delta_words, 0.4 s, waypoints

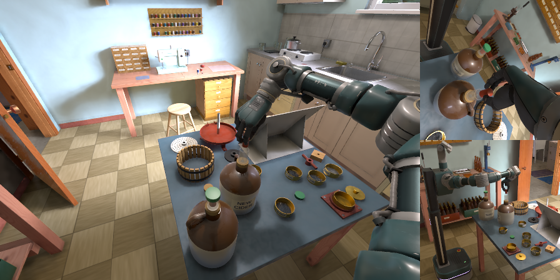R 122 344 467, -11 99 11, -73 -1 -68, 15, tips 15 30 124, 24 59 125, 6 61 125, -10 42 61, -21 40 55. Base. Camera 679, 0 60 80, 100 0 0

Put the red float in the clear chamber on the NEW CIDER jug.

R left 1 down 18 tipnear 1 tipleft 1 close 15t500504499i499499499m500498499r500500500l500500500 B500500500
